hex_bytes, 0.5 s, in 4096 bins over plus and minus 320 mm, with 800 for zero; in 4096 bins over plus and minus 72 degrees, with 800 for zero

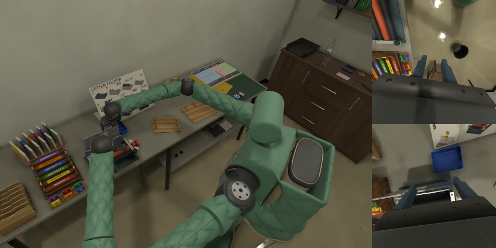R -374 1068 964, -25 92 30, 76 0 65, 92. L -263 948 555, 1 100 -1, 47 -1 -88, 36. Base. Camera 2052, 7 72 69, 100 -9 0

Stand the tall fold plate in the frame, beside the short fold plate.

7F67E88247D58097EE41E800800800800800800ABF800800800
